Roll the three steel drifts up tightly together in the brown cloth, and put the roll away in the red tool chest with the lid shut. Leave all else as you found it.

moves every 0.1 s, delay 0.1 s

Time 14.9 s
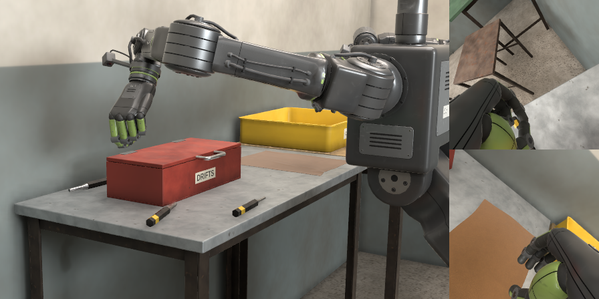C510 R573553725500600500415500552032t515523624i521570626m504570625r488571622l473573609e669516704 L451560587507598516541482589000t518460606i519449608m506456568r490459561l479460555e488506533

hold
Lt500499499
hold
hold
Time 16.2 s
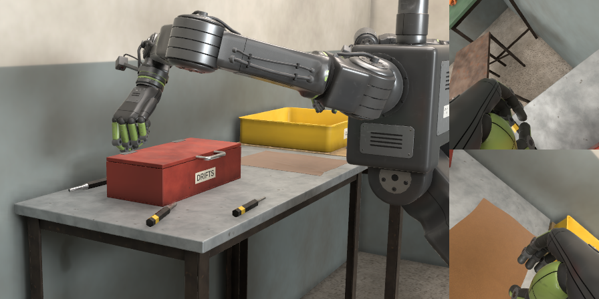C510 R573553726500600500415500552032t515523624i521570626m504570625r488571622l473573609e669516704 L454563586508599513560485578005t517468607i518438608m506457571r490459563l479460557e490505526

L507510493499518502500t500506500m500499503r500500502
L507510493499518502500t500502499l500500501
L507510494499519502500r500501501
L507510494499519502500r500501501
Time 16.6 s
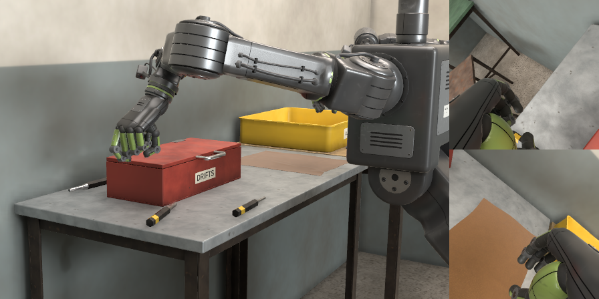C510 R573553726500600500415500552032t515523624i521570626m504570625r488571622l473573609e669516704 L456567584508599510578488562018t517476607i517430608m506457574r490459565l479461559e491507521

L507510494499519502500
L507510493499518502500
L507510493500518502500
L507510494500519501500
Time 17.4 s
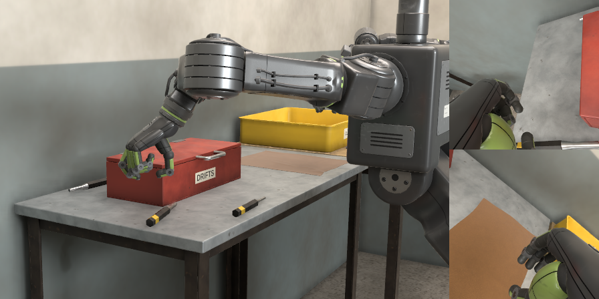C510 R573553726500600500415500552032t515523624i521570626m504570625r488571622l473573609e669516704 L462576579506600502599494510018t517476606i517430608m506456574r490460566l478461560e498514505

L508513493500518502500
L509524492500517502500
L511532490500514501500
L508523493500508501500
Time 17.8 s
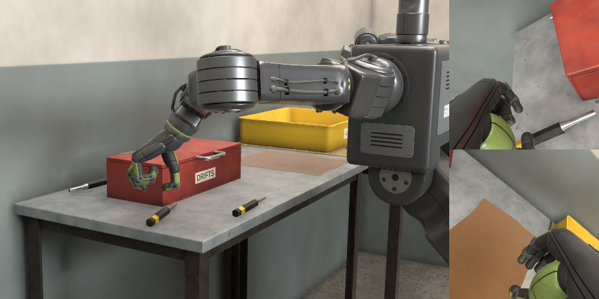C510 R573553726500600500415500552032t515523624i521570626m504570625r488571622l473573609e669516704 L467585575503600500598497481018t517476606i517430608m506456574r490460566l478461560e504521496

hold
L500500500500500500500
hold
hold
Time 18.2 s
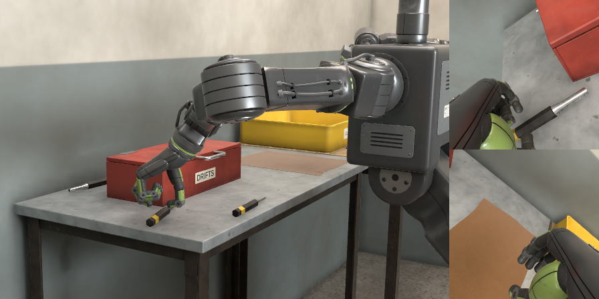C510 R573553726500600500415500552032t515523624i521570626m504570625r488571622l473573609e669516704 L468589574502600500597498477018t517476606i517430608m506456574r490460566l478461560e505521495

L500501501
L500504502
L500505503
L500505503
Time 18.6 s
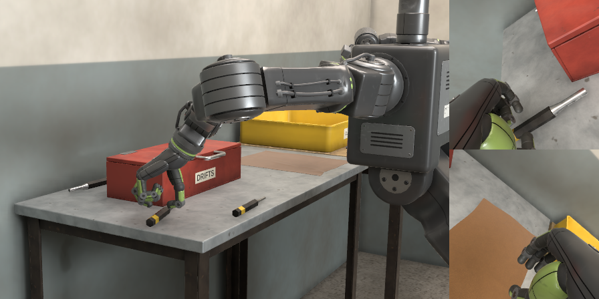C510 R573553726500600500415500552032t515523624i521570626m504570625r488571622l473573609e669516704 L468590575502600499597498477018t517476606i517430608m506456574r490460566l478461560e504522496

L500505502
L500505500
L500505499
L500505500
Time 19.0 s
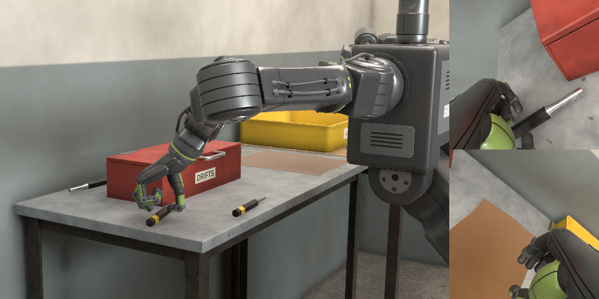C510 R573553726500600500415500552032t515523624i521570626m504570625r488571622l473573609e669516704 L468593575502600499597498477018t517476606i517430608m506456574r490460566l478461560e503522497

L500505500
L500506500e499498501
L500506500e498498502
L500505500
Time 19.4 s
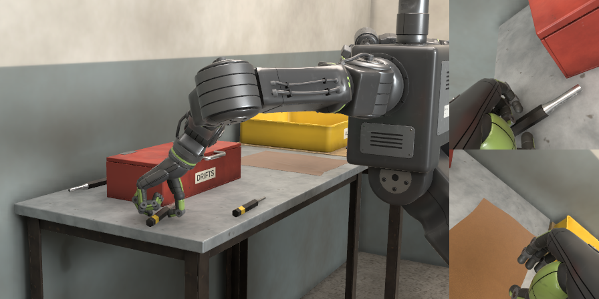C510 R573553726500600500415500552032t515523624i521570626m504570625r488571622l473573609e669516704 L468595575503600500597497477018t517476606i517430608m506456574r490460566l478461560e503522497

L501505500i500500501
L500499500
hold
hold
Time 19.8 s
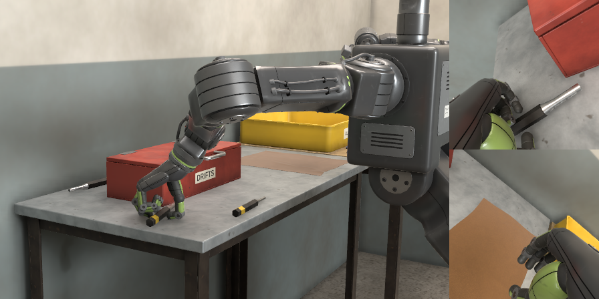C510 R574553726500600500415500552032t515523624i521570626m504570625r488571622l473573609e669516704 L468596575502600500597498477017t517476606i517431607m506456574r490460566l478461560e502522498

hold
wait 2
Lt500496500i500505500
hold
Lt501496500
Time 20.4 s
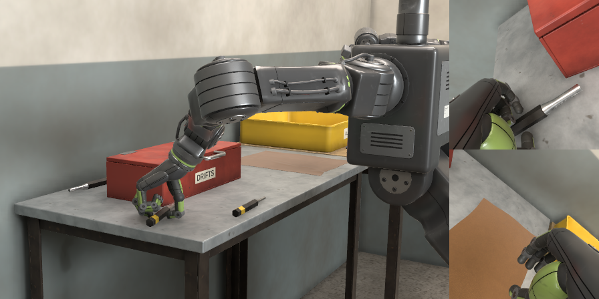C510 R573553726500600500415500552032t515523624i521570626m504570625r488571622l473573609e669516704 L468596576502600500597498477014t517474606i517433608m506456574r490460566l478461560e502522498

Lt501497500i501505500
hold
Lt500498500i500504500
Lt499503500i500504500
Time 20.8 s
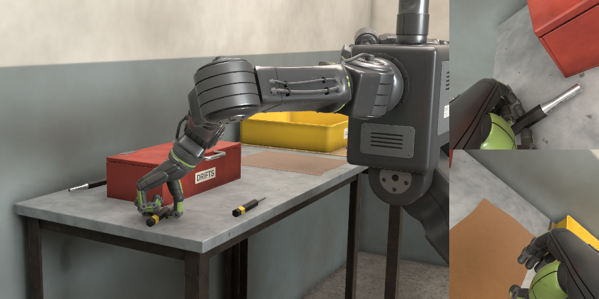C510 R573553726500600500415500552032t515523624i521570626m504570625r488571622l473573609e669516704 L468596575502600500597498477008t518471606i518438607m506456574r490460566l478461560e502522498

Li500504500
L500501500t500497499i500503499m500500499
Lt501489497i501507496m500500497r500500498l501500498
L501501499t502484494i502511493r500500497
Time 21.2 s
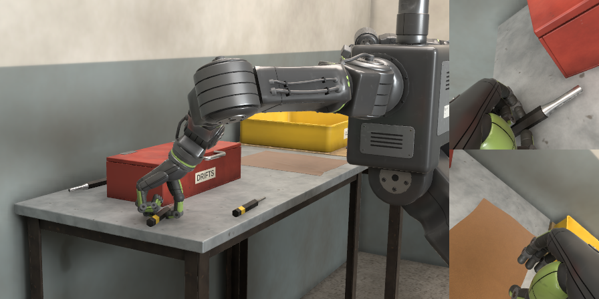C510 R573553726500600500415500552032t515523624i521570626m504570625r488571622l473573609e669516704 L468596576502600500597498477007t517471606i518441607m507456574r490460566l478461560e502522498

Lt502485494i503512493m500500497l501500497
Lt502485494i503513494m500500497r500500497
L500501500m500500497r500500497l501500497
Lt501486493m500500497r500500497
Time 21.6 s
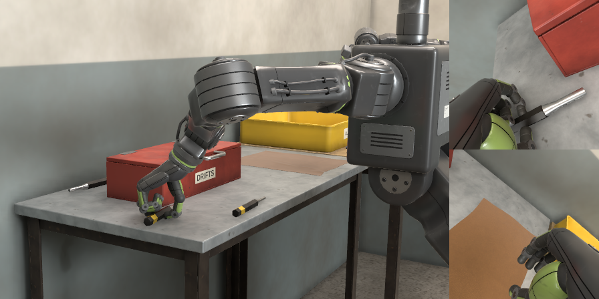C510 R573553726500600500415500552032t515523624i521570626m504570625r488571622l473573609e669516704 L468596575502600500597498477003t517468606i519442607m507456570r490460562l479461557e502522498

Lm500500497r500500497l500500498
Lm500500497r500500497l500500498
hold
Lm500500497r499499498l500499498
hold
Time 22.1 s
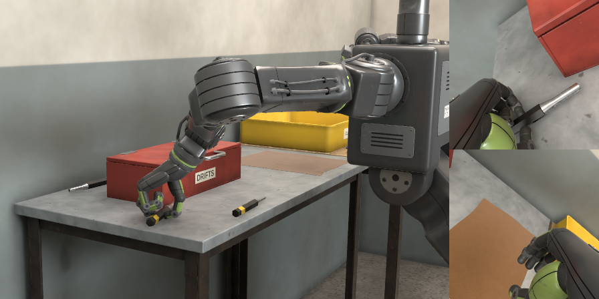C510 R574553726500600500415500552032t515523624i521570626m504570625r488571622l473573609e669516704 L468596576502600500597498477003t517467606i518442607m507456566r491460558l479461553e502522498

hold
L499497499m500499499r500499499l500499499
L499492500
L499484500
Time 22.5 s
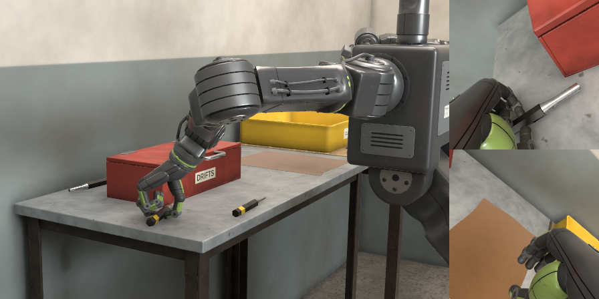C510 R573553726500600500415500552032t515523624i521570626m504570625r488571622l473573609e669516704 L468595575503600499597497477003t517467607i518442607m507456563r490459557l478459552e503522497

L500475500i503514492r500498499l500499499
L500464500
L500457500
L500454501
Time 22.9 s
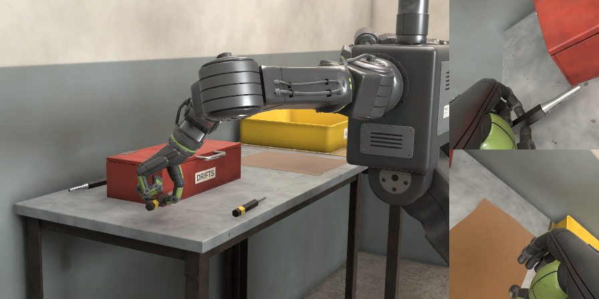C510 R573553726500600500415500552032t515523624i521570626m504570625r488571622l473573609e669516704 L468586575502600500597498477004t517467607i518442607m507455563r490458556l478458551e504520495

L500454501
L499453500
L500457500e502486499
L500473500e501489500
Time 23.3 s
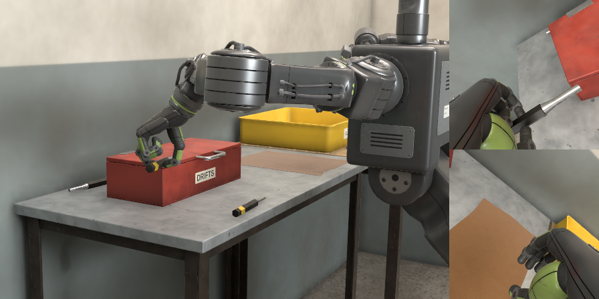C510 R573553726500600500415500552032t515523624i521570626m504570625r488571622l473573609e669516704 L468566575502600500597498477004t517467607i518442607m507455563r490457556l478458551e506517494

L500490500e500497500
hold
hold
hold
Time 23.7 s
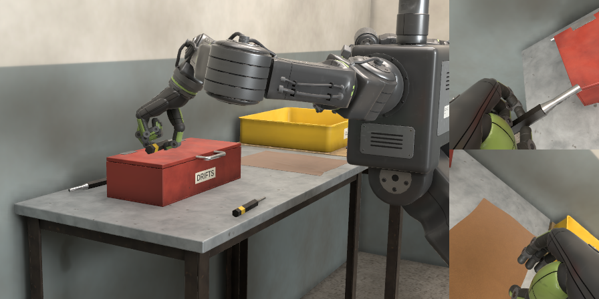C510 R573553726500600500415500552032t515523624i521570626m504570625r488571622l473573609e669516704 L468560575502600499597498477004t517467607i518442607m507455563r490457556l478458551e506514494

hold
hold
L500499501
hold
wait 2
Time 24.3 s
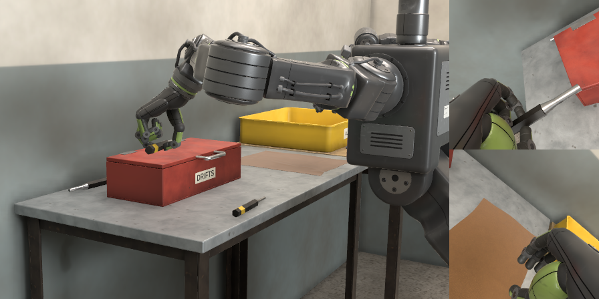C510 R573553726500600500415500552032t515523624i521570626m504570625r488571622l473573609e669516704 L468560576502600499597498477004t517467607i518442607m507455563r490457556l478458551e506514494

B501496496
B502485483
B504469465
B505457451
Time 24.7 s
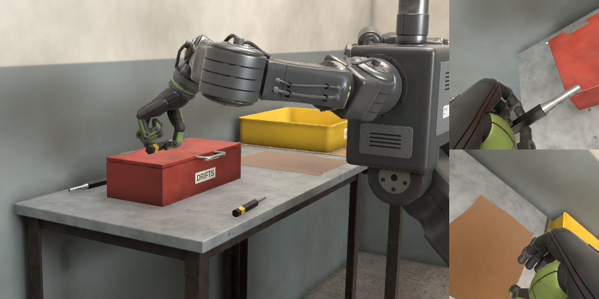C510 R582552731500600501417500556032t515523624i521570626m504570625r488571622l473573609e677516706 L469560586503600500596497472004t517467607i518442607m507455563r490457556l478458551e504514505

B506450444
B505452446
L499499497 B505460455
B503474470
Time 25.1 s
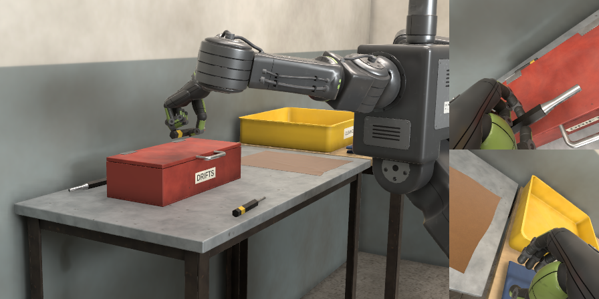C510 R615554753500600499427500568032t515523624i521570626m504570625r488571622l473573609e703516711 L481559628502600498590498457003t517467607i518442607m507455563r490457556l478458551e501514539

B501490488
hold
hold
hold
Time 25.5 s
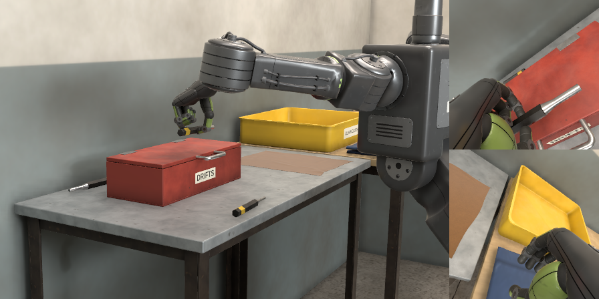C510 R618553753500600501428500570032t515523624i521570626m504570625r488571622l473573609e707516711 L481560630502600499590497456003t517467607i518442607m507455563r490457556l478458551e501515543

hold
hold
hold
hold
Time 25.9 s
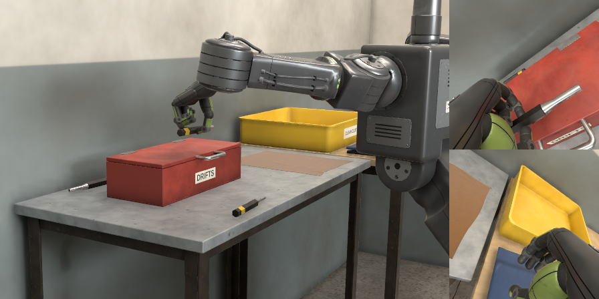C510 R618553754500600500428500570032t515523624i521570626m504570625r488571622l473573609e707516711 L482560631502600499590498456003t517467607i518442607m507455563r490457556l478458551e501514543

hold
L515502515
L531505532500501500500
L539506541
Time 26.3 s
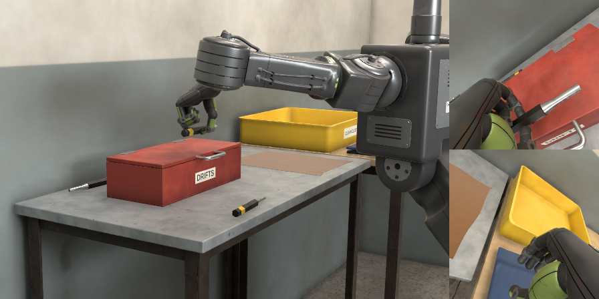C510 R618553753500600500429500570032t515523624i521570626m504570625r488571622l473573609e707516711 L488561638502600499589498455003t517467607i518442607m507455563r490457556l478458551e497512551

L538506541500501500500e486482553
L538506539500502500500e490482555
L538506538e494485559
L538506538e498490561
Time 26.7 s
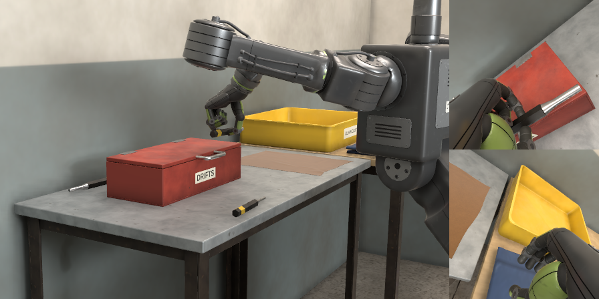C510 R618553754500600500428500570032t515523624i521570626m504570625r488571622l473573609e707516711 L502564653502600498588498453003t517467607i518442607m507455563r490457556l478458551e493506568

L537507538500501499500e503493561
L537506538e507495559
L538505539501502500500e512497559
L538506538e516500557
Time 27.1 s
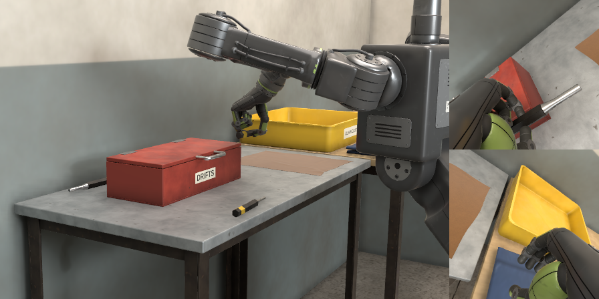C510 R618553754500600500428500570032t515523624i521570626m504570625r488571622l473573609e707516711 L518567670502600498588497452003t517467607i518442607m507455563r490457556l478458551e494502595

L537506537e520502555
L537506537500501500500e522504551
L537506538501502500500e526506549
L537506537e530505546
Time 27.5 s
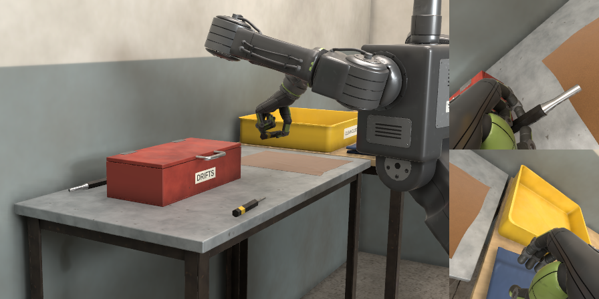C510 R618553754500600500428500570032t515523624i521570626m504570625r488571622l473573609e707516711 L536571689502600498587497450003t517467607i518442607m507455563r490457556l478458551e504504624

L537505537501501500500t501486491e532506543
L538505538500502499500e534509540
L537507537e534518537
L534515534501501500500e530536533
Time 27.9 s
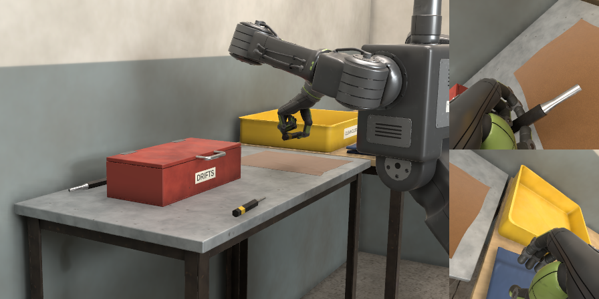C510 R619553754500600500428500570032t515523624i521570626m504570625r488571622l473573609e707516711 L552574706503600498586497449003t517467606i518442607m507455563r490457556l478458551e518509642

L530524529501501500500e528548528
Re500501500 L521536521e522555518
L513542513e516555509
L506534505e510545502
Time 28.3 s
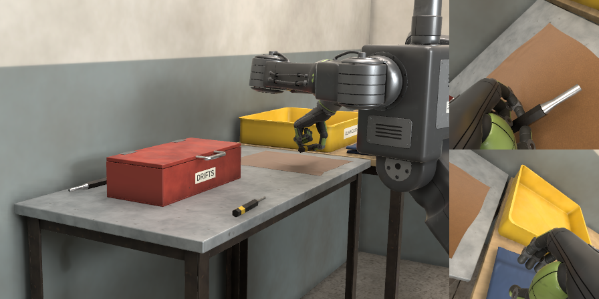C510 R618553754500600500429500570032t515523624i521570626m504570625r488571622l473573609e707517711 L562588717503600498585496448003t517467606i518442607m507455563r490457556l478458551e528530650

L502523500e506532499
L499510498e502517498
hold
hold
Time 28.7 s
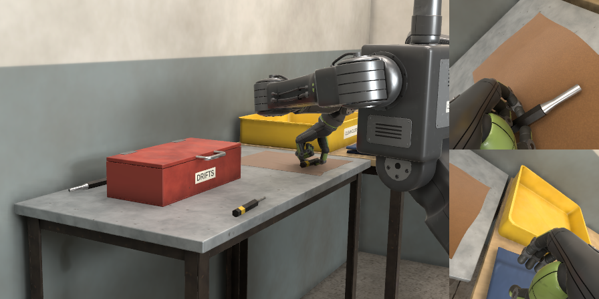C510 R618553754500600500428500570032t515523624i521570626m504570625r488571622l473573609e707517712 L563595717503600498585497448003t517467606i518442607m507455563r490457556l478458551e529539650

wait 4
L500498498
hold
hold
hold
L500499499t500493496i501508497
L500500499t501500500i500501500
L500499498t500502500i500498500
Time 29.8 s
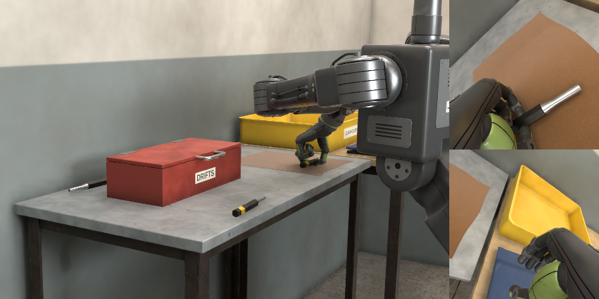C510 R618553754500600500428500570032t515523624i521570626m504570625r488571622l473573609e707517711 L563595717503600499585497448004t517467607i518441608m507455563r490457556l478458551e529539650

L500496498t500504500i500496499
L500491499t499510499i499489499m500501503r500501502l500501501
L499482499t498518504i497477504m500500506r500503503l501503503
L495467496500499500500t498521512i498479511m500500506r500502506l500501504
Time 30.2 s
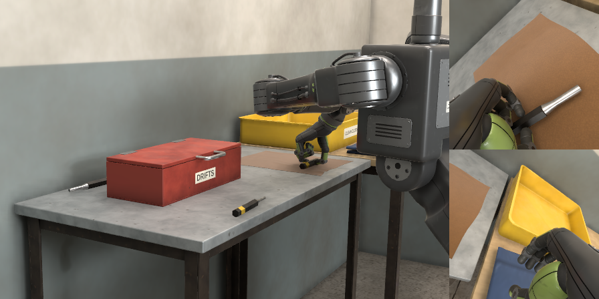C510 R618553754500600500428500570032t515523624i521570626m504570625r488571622l473573609e707517711 L563593717503600499585497448015t517474607i518433608m507456565r490458557l478459551e528538650

L489454493500498500500t497515511i498487509m500500506r500501504l500501503e490472498
L486448492500497500500t499507506i499495506m500501505r500500503l501501506e489459497
L483448491500496500500t498502502m500501504r500500502e488450493
L476454488500496500500i500499501r500500502e486451488
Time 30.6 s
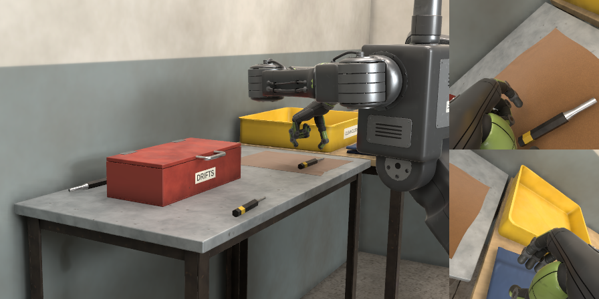C510 R618553754500600500428500570032t515523624i521570626m504570625r488571622l473573609e707516711 L559577715503600499587497450042t514492618i515415618m507456572r490460562l478461556e524527648

L468463483499495500500t501500500r500500502e481461481
L460475479499494499500r500500502e475477475
L454486476500494499500r500500502e471490471
L452495475500494500500m500500501
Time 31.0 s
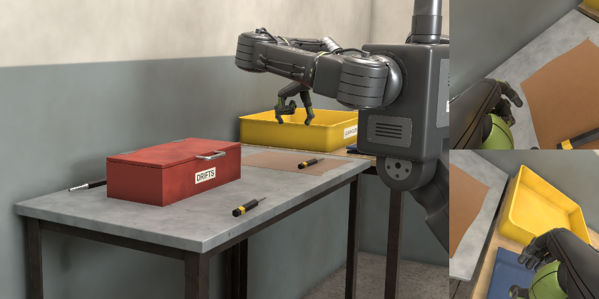C510 R619553754500600500428500570032t515523624i521570626m504570625r488571622l473573609e707516711 L546561709503600499590497457042t515492618i515414619m507457574r490460564l479461559e516511640

L451497475500494500500
L452499475500493500500
L452500475499493500500
L452500475499494500500e480500466
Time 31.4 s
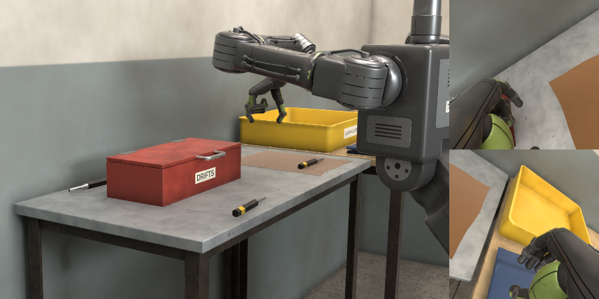C510 R618553754500600500428500570032t515523624i521570626m504570625r488571622l473573609e707517711 L525559698504600500594496466042t515492618i515414619m507457574r490460565l479461559e503511625

L451499475500494500500e482499465
L452498474500494500500e484500464
L452499474500494500500e487503467
L452499475500493500500e489503468
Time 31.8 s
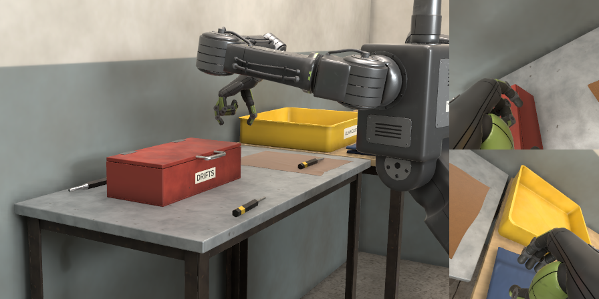C510 R618553754500600500428500570032t515523624i521570626m504570625r488571622l473573609e707516711 L502559686504600499597496475042t515492618i515414619m507457574r490460565l479461559e494512606

L452499475500493500500e491503469
L452499475500494500500e493502471
L452499475500494500500e495501474
L451499475500494500500
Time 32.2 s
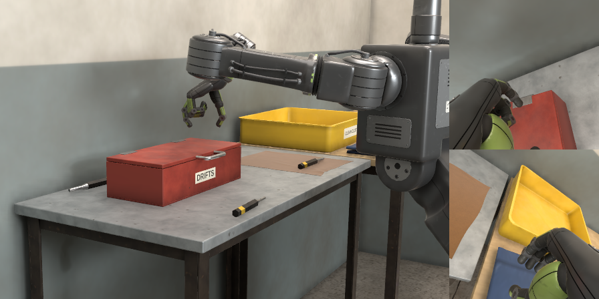C510 R618553754500600500428500570032t515523624i521570626m504570625r488571622l473573609e707517711 L481559675505600500599495485042t515492618i515414619m507457574r490460565l479461559e491513594

L451499474500494500500
L452499474500493501500
L452499475500493501500
L452499475500494500500
